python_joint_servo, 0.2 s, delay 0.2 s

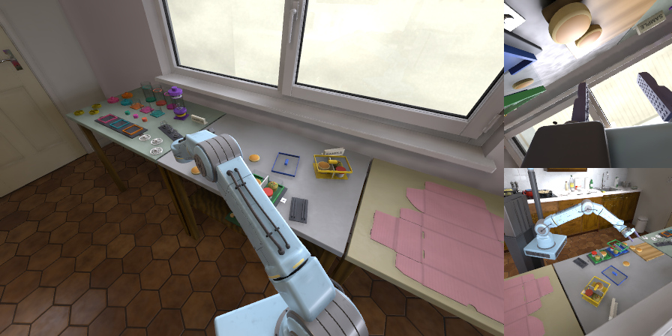R joints -18 60 1 64 -95 51 -62, 825 119 899, 72 -48 -50, 67 67 32, 65. Torso joints 466. Base. Head -18 42. Camera 20 159 1461, 71 -23 -67, -31 -95 0
arm.servo_j([-0.319, 1.052, 0.013, 1.118, -1.655, 0.898, -1.076])
arm.gripper.move(0.065)
torso.move(0.466)
base.move(0.000, 0.000, 0.000)
head.move(-0.313, 0.732)

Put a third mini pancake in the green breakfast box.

arm.servo_j([-0.148, 1.131, 0.231, 0.900, -1.387, 0.864, -1.803])
